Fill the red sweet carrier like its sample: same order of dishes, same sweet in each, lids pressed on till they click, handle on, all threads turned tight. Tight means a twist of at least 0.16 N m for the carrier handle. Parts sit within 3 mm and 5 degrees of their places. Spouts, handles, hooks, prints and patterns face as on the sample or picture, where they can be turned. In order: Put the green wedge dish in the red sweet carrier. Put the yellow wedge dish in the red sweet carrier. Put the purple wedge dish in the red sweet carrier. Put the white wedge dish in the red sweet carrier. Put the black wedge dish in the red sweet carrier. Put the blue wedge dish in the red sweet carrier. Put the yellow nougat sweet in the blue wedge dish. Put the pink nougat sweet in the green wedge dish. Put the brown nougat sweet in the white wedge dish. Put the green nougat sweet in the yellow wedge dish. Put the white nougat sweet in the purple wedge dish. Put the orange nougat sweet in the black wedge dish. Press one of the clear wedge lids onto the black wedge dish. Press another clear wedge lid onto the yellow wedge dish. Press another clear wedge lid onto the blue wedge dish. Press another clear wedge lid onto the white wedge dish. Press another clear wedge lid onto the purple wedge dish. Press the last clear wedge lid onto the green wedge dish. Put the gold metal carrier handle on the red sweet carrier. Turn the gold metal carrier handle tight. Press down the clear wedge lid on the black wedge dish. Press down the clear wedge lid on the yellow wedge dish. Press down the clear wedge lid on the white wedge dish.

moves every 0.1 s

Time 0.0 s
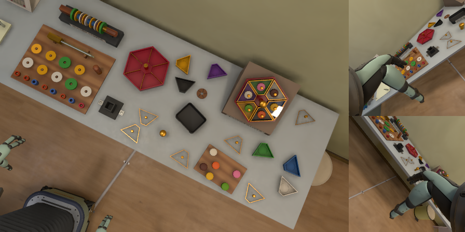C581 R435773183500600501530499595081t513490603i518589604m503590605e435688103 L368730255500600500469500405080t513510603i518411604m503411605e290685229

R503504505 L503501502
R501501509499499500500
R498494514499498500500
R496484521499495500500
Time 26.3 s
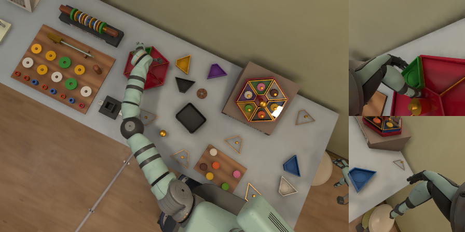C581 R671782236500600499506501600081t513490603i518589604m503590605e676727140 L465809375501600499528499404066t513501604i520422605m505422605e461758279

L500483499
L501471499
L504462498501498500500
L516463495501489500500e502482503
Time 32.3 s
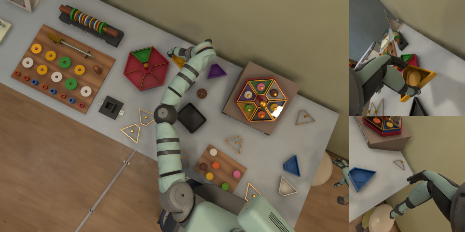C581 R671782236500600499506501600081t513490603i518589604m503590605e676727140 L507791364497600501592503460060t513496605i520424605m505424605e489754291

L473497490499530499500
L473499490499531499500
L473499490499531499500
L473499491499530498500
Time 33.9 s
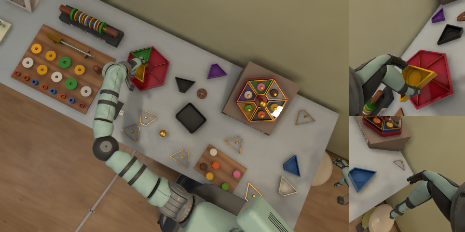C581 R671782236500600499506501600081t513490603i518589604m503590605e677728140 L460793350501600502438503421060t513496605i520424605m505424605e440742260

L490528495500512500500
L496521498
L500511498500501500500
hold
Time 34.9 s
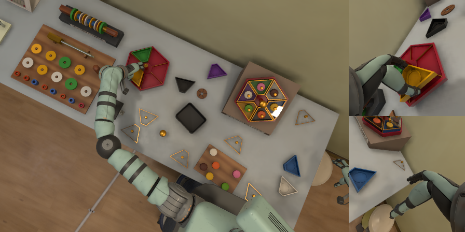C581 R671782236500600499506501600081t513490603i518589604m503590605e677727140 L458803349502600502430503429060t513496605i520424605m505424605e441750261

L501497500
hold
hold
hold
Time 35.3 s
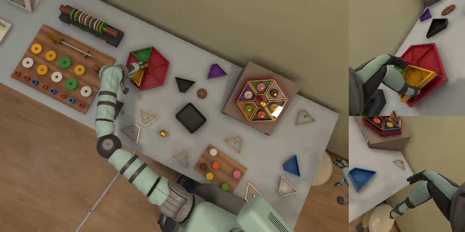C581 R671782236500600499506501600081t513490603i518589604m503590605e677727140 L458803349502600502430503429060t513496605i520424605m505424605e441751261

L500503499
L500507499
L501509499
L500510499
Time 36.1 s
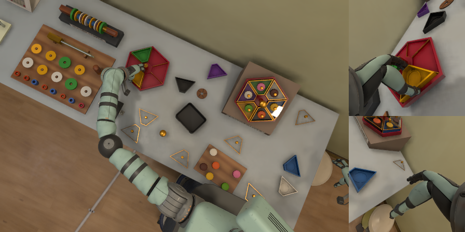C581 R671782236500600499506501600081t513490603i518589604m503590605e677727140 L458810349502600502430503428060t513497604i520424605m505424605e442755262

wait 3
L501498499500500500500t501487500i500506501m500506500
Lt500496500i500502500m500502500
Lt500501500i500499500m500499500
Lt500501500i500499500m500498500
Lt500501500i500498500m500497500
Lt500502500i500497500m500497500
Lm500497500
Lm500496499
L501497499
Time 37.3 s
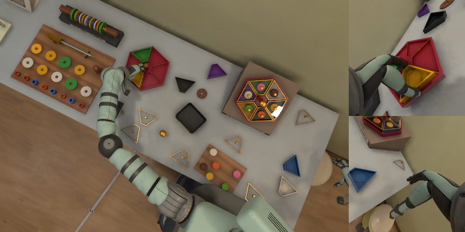C581 R671782236500600499506501600081t513490603i518589604m503590605e677728140 L458810349502600502430503428067t513501604i520420605m504422605e442755262

L501490499m501496499
L501481499500500501500
L503468498499500501500m501497500
L508458499498498501500m501497500e502474502
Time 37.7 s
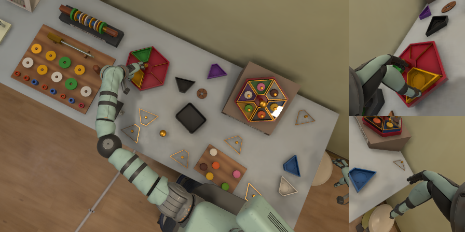C581 R671782236500600499506501600081t513490603i518589604m503590605e677727140 L459803350501600501430502428069t513501604i520420605m505419605e441750262

L524462501498493500500m501500500e502475503
L541472503497488498500t500503500i500498500m500499500
L552485505497485497500i500497500
L557493506498484496500
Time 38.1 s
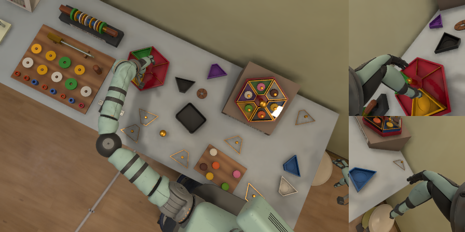C581 R671782236500600499506501600081t513490603i518589604m503590605e677728140 L475791351502600497443499418072t513503604i520418605m505418605e443742263

L558498505498483495500
L558498505498483495500
L558498505499482495500
L558498505499482495500
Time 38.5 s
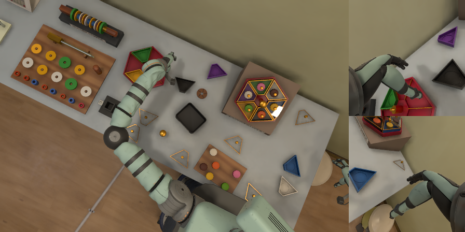C581 R671782236500600499506501600081t513490603i518589604m503590605e677727140 L501791354510599496466499406074t513504604i520417605m505418605e449746270

L558498505499483495500
L558498505500483495500
L558498505500482495500
L558499504500482495500
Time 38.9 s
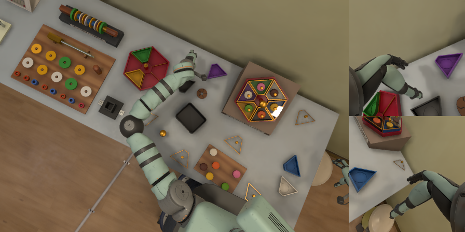C581 R671782236500600499506501600081t513490603i518589604m503590605e676727140 L527791356517598498492499400074t513504604i520417605m505418605e464752281

L557500504501483495500
L555504504501484495500
L543517503501487496500
L527528502501491497500
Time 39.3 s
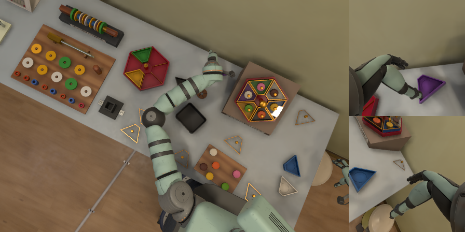C581 R671782236500600499506501600081t513490603i518589604m503590605e676727140 L551794358523597503515500401074t513504604i520417605m505418605e483758289

L512527500
L503520499500499499500
L499509499
hold
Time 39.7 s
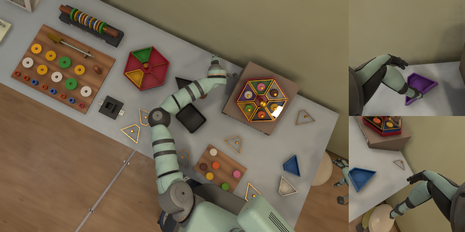C581 R671782236500600499506501600081t513490603i518589604m503590605e676727140 L554804359525597505519500402074t513504604i520417605m505418605e487763289

L499499499
L499499499
hold
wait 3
L498498499
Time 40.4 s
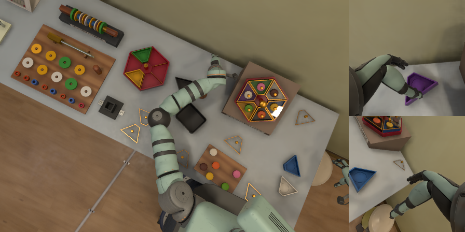C581 R671782236500600499506501600081t513490603i518589604m503590605e676727140 L554804359525597505519500402074t513504604i520417605m505418605e486763289

hold
L499499499
hold
hold
L499503499501499500500
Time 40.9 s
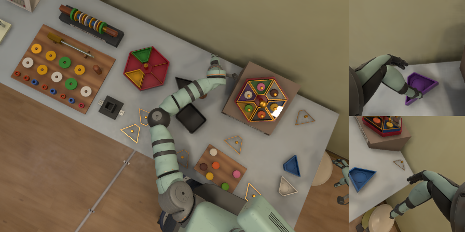C581 R671782236500600499506501600081t513490603i518589604m503590605e676727140 L554804359525597505519500402074t513504604i520417605m505418605e486763289

L499509499502499500500
L498515498502499500500
L498518498502498501500
L498515499502499500500
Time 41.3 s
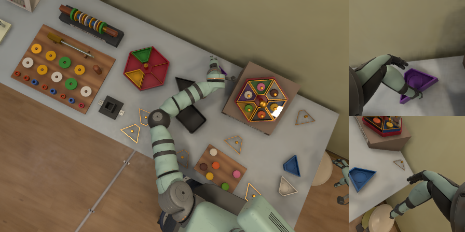C581 R671782236500600499506501600081t513490603i518589604m503590605e676727140 L553811358524597508522503402074t513504604i520417605m505418605e486766288

L499511499501500500500
L499505499
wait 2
Lt500496500i500503500m500504500
Lt500494500i500506500m500506500
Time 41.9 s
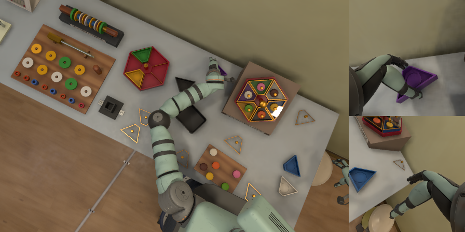C581 R671782236500600499506501600081t513490603i518589604m503590605e676727140 L553814358524597509521503402072t513503604i520418605m505418605e486768287

Lt500494500
Lt500494500i500505500m500505500
Lt500497500i500505500m500505500
Li500501500m500501500
Lt500491500i500503500m500503500
Lt500483500i500506501m500505500
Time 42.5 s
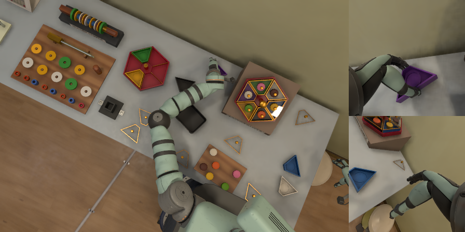C581 R671782236500600499506501600081t513490603i518589604m503590605e676727140 L553814358524597509521503402061t513497604i520424605m505424605e486768287

Lt501480500i499508501m500508500
Lt501482500i499509501
Lt501482499i499511500m500510499
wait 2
L500491499
L500481499e500490503
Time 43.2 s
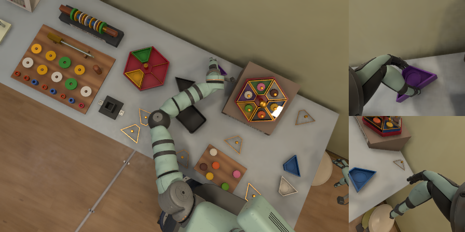C581 R671782236500600499506501600081t513490603i518589604m503590605e676727140 L553813358524597509521503402060t513497605i520424605m505424605e486767288

L499467498e498483504
L497455496500501500500
L491452485500509500500
L483457472499517500500
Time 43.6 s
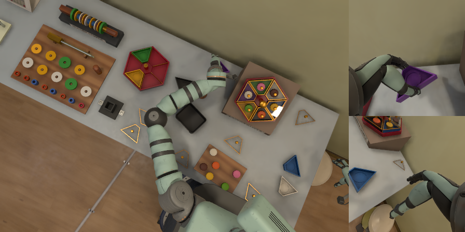C581 R671782236500600499506501600081t513490603i518589604m503590605e676727140 L552796356525597508516504401060t513497605i520424605m505424605e481759288

L475470460499523500500
L470483452499528499500
L469489450498530500500
L470490449498530500500
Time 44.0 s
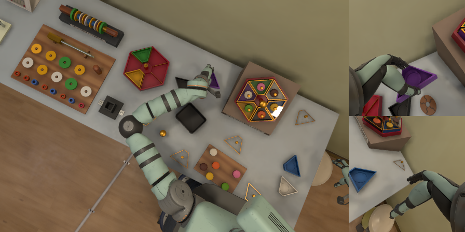C581 R671782236500600499506501600081t513490603i518589604m503590605e676727140 L540787336525597497477503403060t513497605i520424605m505424605e458749278

L471490449498531500500
L471489450498531500500
L472490453498528501500
L476491459498524501500
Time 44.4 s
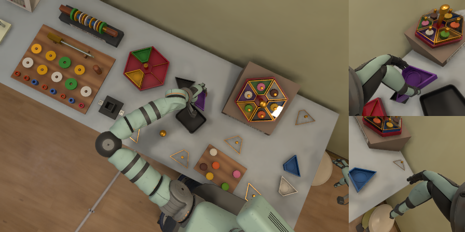C581 R671782236500600499506501600081t513490603i518589604m503590605e676727140 L527783314520597485437501422060t513497605i520424605m505424605e443732261

L483493470498518500500
L489495481499512499500
L494497491
L497499497499502500500
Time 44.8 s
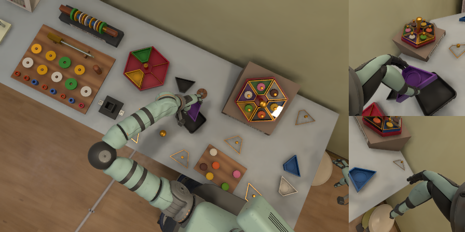C581 R671782236500600499506501600081t513490603i518589604m503590605e677728140 L522781305517597481424501435060t513497605i520424605m505424605e442721253

hold
hold
hold
hold
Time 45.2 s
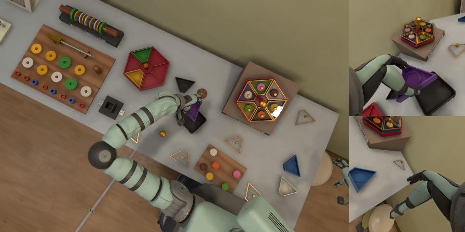C581 R671782236500600499506501600081t513490603i518589604m503590605e676727140 L522781305517597480423500436060t513497605i520424605m505424605e442721253

B500502500
B500507500
B501515500
B501523499
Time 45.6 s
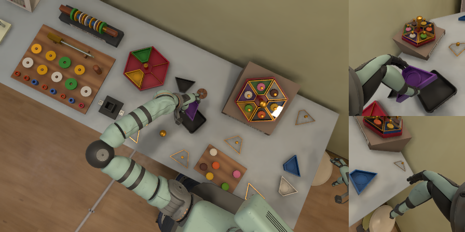C581 R668783237499600499506501600081t513490603i518589604m503590605e674727142 L519781307516597480423500436060t513497605i520424605m505424605e439721255

L495500501 B501530499
B501537499
B501544499
B502550499
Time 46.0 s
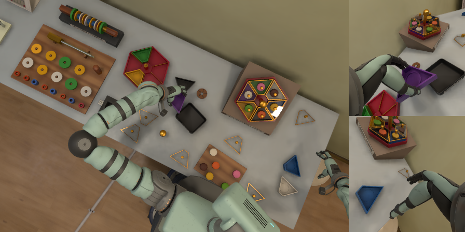C581 R652782246500600499507501600081t513490603i518589604m503590605e659727149 L503781315517597480423500436060t513497605i520424605m505424605e425721262

B502555499
B502559499
B502563499
B502566499
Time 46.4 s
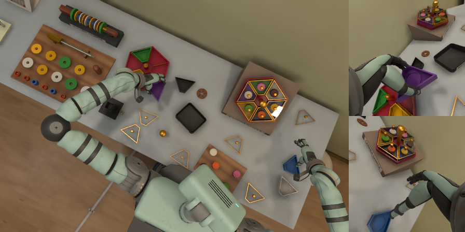C581 R629782258500600499507501600081t513490603i518589604m503590605e637727161 L480781329517597480423500437060t513497605i520424605m505424605e403721275

B503568499
B503569499
B502570498
B502570498
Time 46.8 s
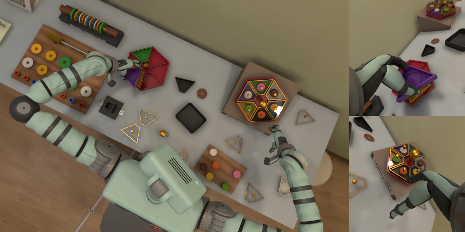C581 R602782273500600499508501600081t513490603i518589604m503590605e610727175 L453781344516597480422500437060t513497605i520424605m505424605e376721291

B503568499
B502564499
B502562499
B502561502
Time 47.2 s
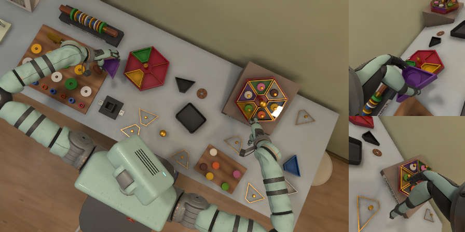C581 R580781280499600501508499600081t513490603i518589604m503590605e585729189 L431777352515597482422501437060t513497605i520424605m505424605e352722306

B502556500
B504550495
R480493504 B504542497
R494491486 L491485478t502481499i500509500 B500534501
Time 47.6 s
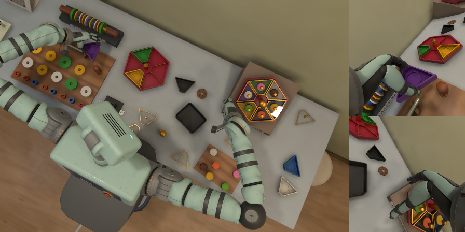C581 R554780300502600498508502600081t513490603i518589604m503590605e565727200 L407784372519596479423501437060t513497605i520424605m505424605e333719316

L511485478 B498525501
R524510490 B499517499
L514501505 B500510499
hold
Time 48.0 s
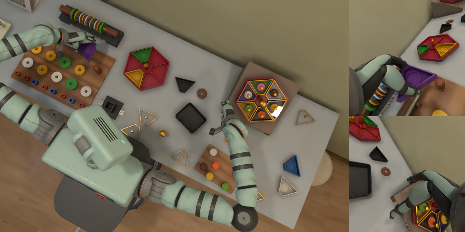C581 R554783299499600499508502600081t513490603i518589604m503590605e557728203 L406782372516597479422500438060t514497605i520424605m505424605e325722321

hold
hold
hold
hold
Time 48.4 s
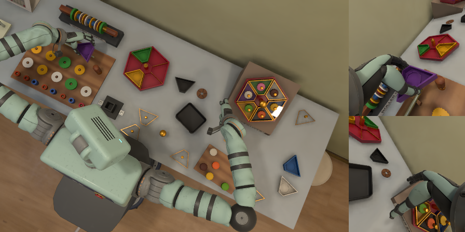C581 R553782299500600499508501600081t513490603i518589604m503590605e556727204 L405781371516597480422500437060t514497605i520424605m505424605e324721321

hold
hold
L498498499
hold
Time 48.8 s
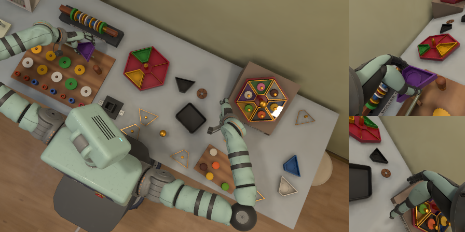C581 R553782299500600499508501600081t513490603i518589604m503590605e557727204 L405781372516597480422500437060t514497605i520424605m505424605e325721321

hold
L506500498500503500500
L514501498500508500500
L524503497500513500500
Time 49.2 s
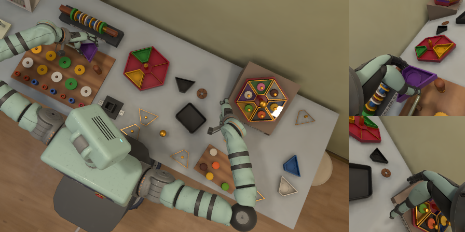C581 R553782299500600499508501600081t513490603i518589604m503590605e557727204 L409782371514597478417500444060t514497605i520424605m505424605e325726324

L534505495500518500500
L543507494501523499500
L549508493501526499500
L551508492501527499500
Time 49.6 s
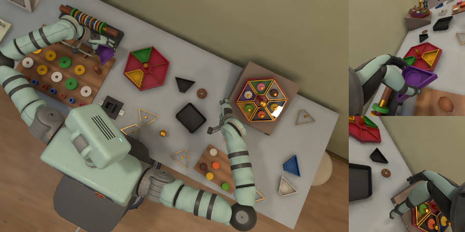C581 R553782299500600499508501600081t513490603i518589604m503590605e557727204 L429786368506597475403501477060t514497605i520424605m505424605e335749341

L551508492501528499500
L551510492501527498500
L548514492500525498500
L535524493500519498500
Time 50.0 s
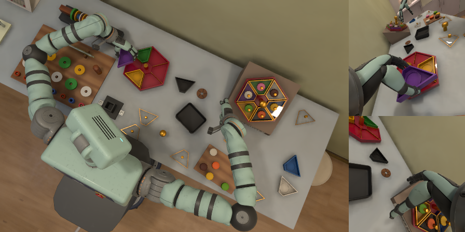C581 R553782299500600499508501600081t513490603i518589604m503590605e556727204 L450792365498597474401502517060t514497605i520424605m505424605e360762353

L521530495501511498500
L508526498501505499500
L501517499
L498508499
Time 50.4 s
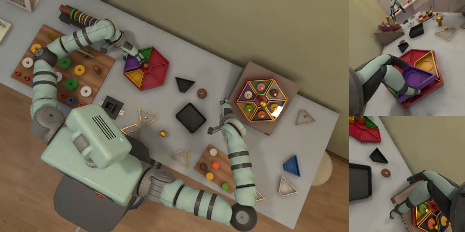C581 R553782299500600499508501600081t513490603i518589604m503590605e556727203 L454803364497597475403503524060t514497605i520424605m505424605e367769354

hold
hold
hold
hold
L500503499
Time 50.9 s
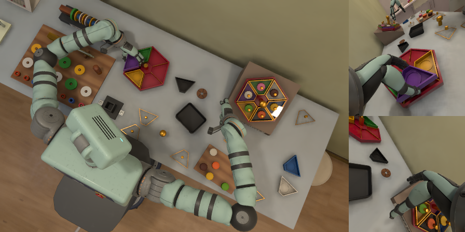C581 R553782299500600499508501600081t513490603i518589604m503590605e556727203 L454803364497597475403503524060t514497605i520424605m505424605e367770353

L501507499
L501509500
L500510500
L500509499
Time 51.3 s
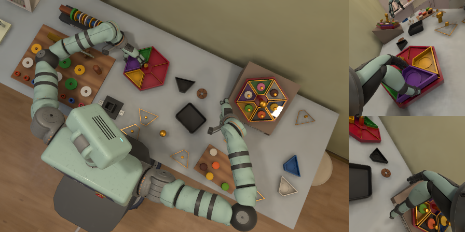C581 R553782299500600499508501600081t513490603i518589604m503590605e556727203 L454808364497597475403503524060t514497605i520424605m505424605e368772353

L500507499
L499504499
hold
hold
hold
